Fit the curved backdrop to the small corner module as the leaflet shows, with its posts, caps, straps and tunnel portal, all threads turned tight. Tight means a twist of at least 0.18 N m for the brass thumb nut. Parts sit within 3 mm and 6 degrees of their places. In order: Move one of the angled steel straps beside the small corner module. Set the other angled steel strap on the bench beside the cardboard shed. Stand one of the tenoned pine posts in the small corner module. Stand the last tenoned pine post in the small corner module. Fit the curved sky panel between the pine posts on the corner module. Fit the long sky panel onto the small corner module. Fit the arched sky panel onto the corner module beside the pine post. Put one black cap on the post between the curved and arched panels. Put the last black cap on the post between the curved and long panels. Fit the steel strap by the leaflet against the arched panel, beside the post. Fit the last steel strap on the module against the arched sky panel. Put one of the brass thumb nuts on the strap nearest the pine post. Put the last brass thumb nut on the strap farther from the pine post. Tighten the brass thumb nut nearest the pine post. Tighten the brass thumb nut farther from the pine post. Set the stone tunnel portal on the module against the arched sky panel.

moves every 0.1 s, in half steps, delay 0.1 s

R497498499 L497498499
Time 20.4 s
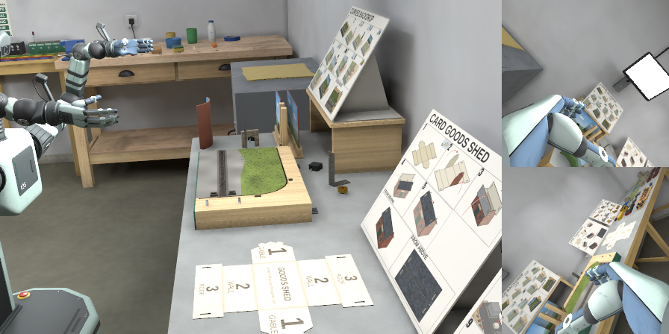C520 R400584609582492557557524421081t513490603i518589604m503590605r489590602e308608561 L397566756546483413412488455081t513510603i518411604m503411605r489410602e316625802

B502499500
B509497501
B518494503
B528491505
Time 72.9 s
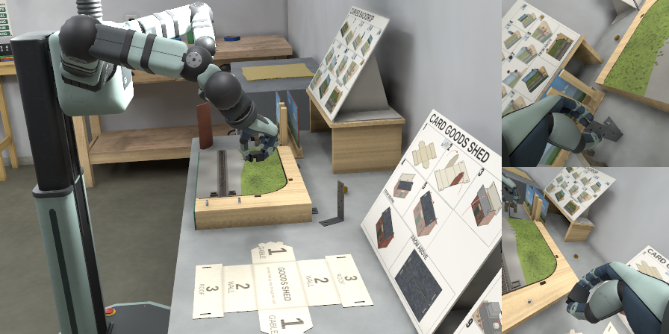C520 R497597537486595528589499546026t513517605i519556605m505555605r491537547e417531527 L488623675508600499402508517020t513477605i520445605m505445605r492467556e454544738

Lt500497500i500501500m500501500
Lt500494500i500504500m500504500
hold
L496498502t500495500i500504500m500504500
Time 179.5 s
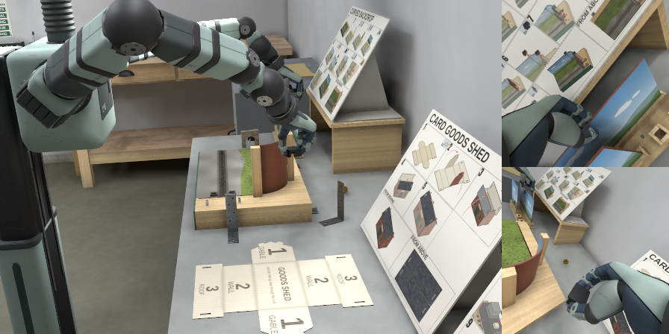C520 R517597541486595528589499546026t513518604i520556605m505556605r491537547e451521478 L527610693499600501400499495002t512470605i520456605m505455605r492466556e436552685

Lt501487496i499502498m500506497r500500497
Rt502509499 Lt501487496i499504498m500507497
hold
Lr500500498
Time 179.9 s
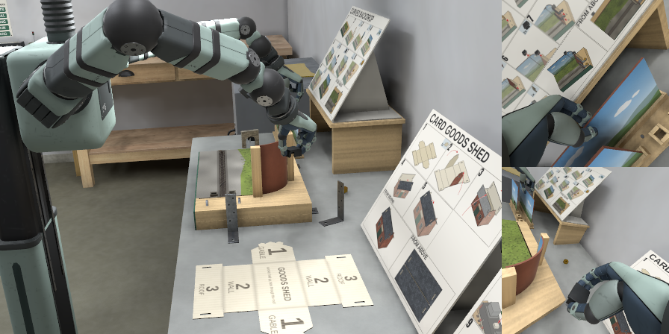C520 R517597541486595528589499546026t514517605i520556605m505556605r491537547e451521478 L527610693499600501400499495000t513467604i520456605m506456606r492466553e436552685

Lt501489496r500500498
Lm498507496r500500498
Lm499506497r500501499
Lr500502499
hold
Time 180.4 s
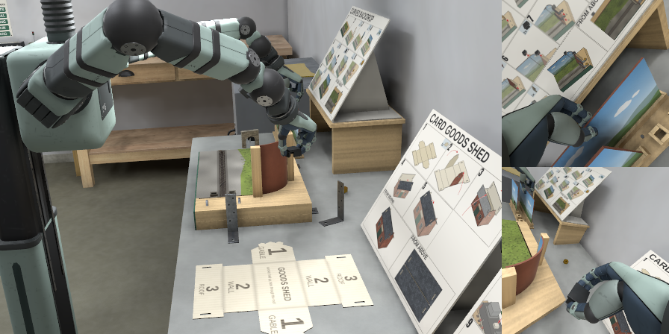C520 R517597541486595528589499546026t514517605i520556605m505556605r491537547e451521478 L527610693499600501400499495000t513467604i520456605m506456606r492467551e436552685

Lr500501499
hold
Lm499504498
hold
hold
Rt500510498
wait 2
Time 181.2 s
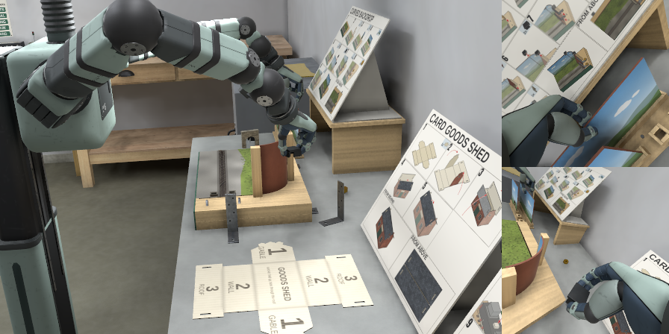C520 R517597541486595528589499546026t514517605i520556605m505556605r491537547e451521478 L527610693499600501400499495000t513467604i520455605m506456606r492468550e436552685

L497474497
L497448497
L497432497
L497424497
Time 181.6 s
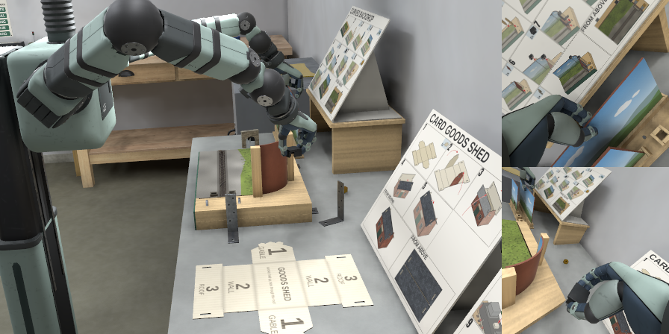C520 R517597541486595528589499546026t513518605i520556605m505556605r491537547e451521478 L527603693499600501400499495000t513467604i520455605m506456606r492468550e437548684

L497430497e517474482
L498444496
L498470496
hold
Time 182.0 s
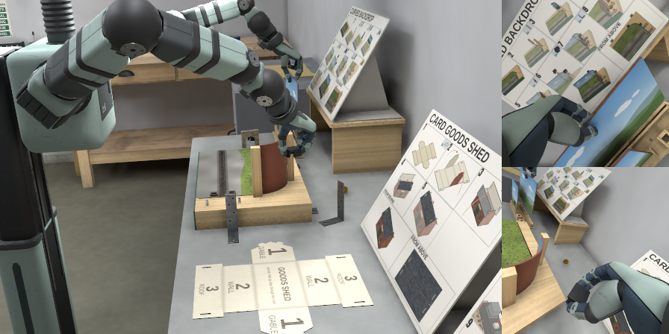C520 R517597541486595528589499546026t513518605i520556605m505556605r491537547e451521478 L527590692499600501400499495000t513467604i520455605m506456606r492468550e439543682

hold
hold
hold
B500504500
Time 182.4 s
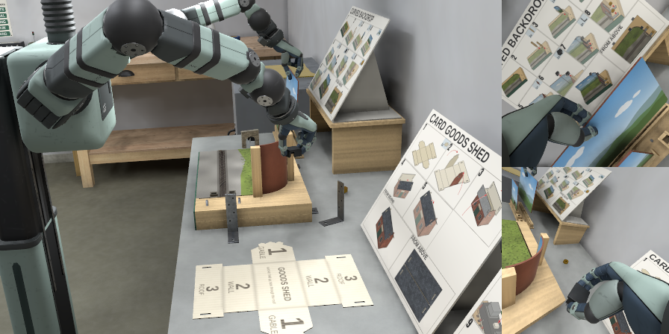C520 R517597541486595528589499546026t513518605i520556605m505556605r491537547e451521478 L527590693499600501400499495000t513467604i520455605m506456606r492468550e439543682

B500515500
B499529500
B499537501
B499535501
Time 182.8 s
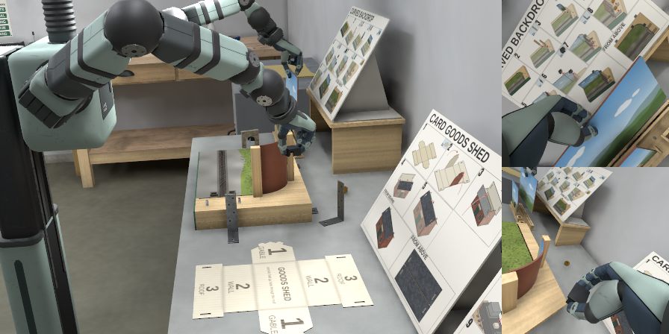C520 R517597547486595529589499546026t513518605i520556605m505556605r491537547e450521488 L527589699499600502400499496000t513467604i520455605m506456606r492468550e438543692

B499525501
hold
Rt499509498
hold
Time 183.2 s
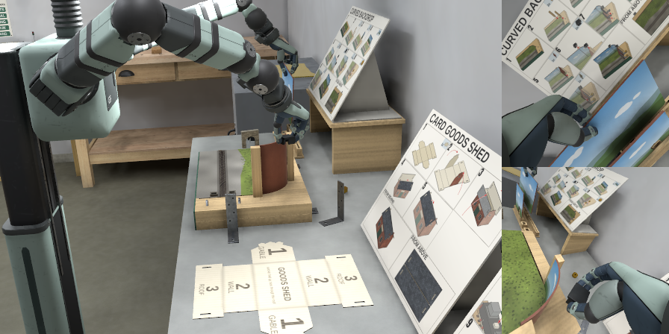C520 R516597561486595527588500547026t513518605i520556605m505556605r491537547e449522494 L525591712499600500400499495000t513467604i520455605m506456606r492468550e437543699

hold
hold
hold
hold
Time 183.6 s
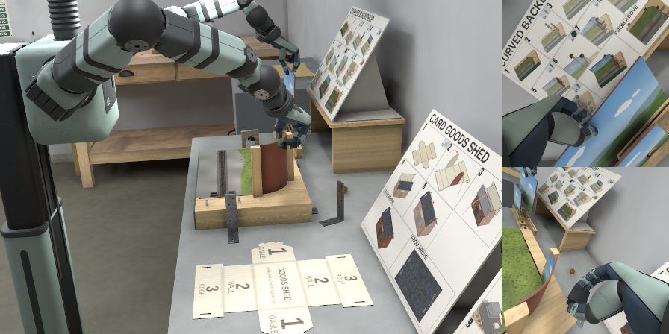C520 R516597557486595528589499546026t512517604i520556605m505556605r491537547e449521494 L526590709499600501400499495000t513467604i520455605m506456606r492468550e437543699

hold
L496494491
hold
R497498499t502509498 L497490497
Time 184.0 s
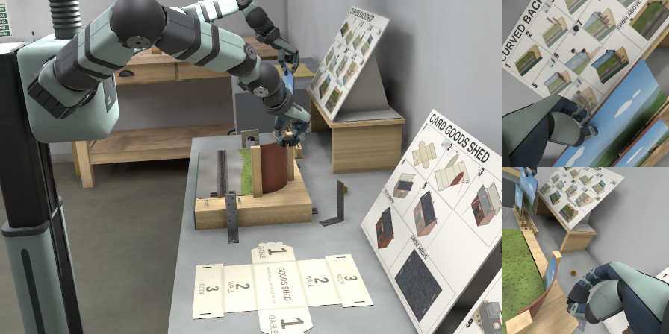C520 R516597558486595528589499547026t512517604i520556605m505556605r491537547e449521494 L525590710499600501400499495000t513467604i520455605m506456606r492468550e437543699

L498470494
L497456477
L497466441499500498500
L499484408
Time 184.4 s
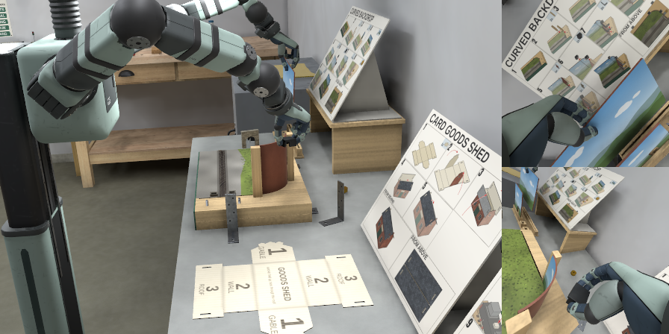C520 R516597558486595528589499547026t513517604i520556605m505556605r491537547e449521495 L526584706499600501400499495000t513467604i520455605m506456606r492468550e437540698

L499502397499500498500
L501512392498500496500
L502516395497500497500e521518487
L500516396497502497500
